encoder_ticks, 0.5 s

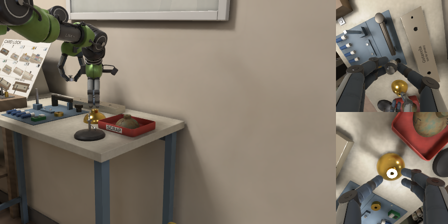R joints -22 26 58 23 -54 139, 606 26 951, -4 -6 -100, -57 -82 7, 36, tips 0 -27 145, 12 26 146, -12 26 147. L joints 1 17 82 10 -67 162, 618 214 1017, -10 3 -99, 96 -28 -10, 16, tips 0 17 145, 12 -15 146, -12 -16 146. Torso joints 836. Base. Camera 12 -927 1196, 70 68 -24, 70 -71 4
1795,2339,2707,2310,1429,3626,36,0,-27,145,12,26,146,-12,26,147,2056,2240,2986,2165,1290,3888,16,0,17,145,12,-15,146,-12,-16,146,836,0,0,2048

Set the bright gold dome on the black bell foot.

1796,2348,2651,2328,1476,3598,20,0,-19,145,12,19,146,-12,16,147,2056,2240,2987,2165,1290,3888,1,0,3,140,12,-5,142,-12,-2,141,836,0,0,2048
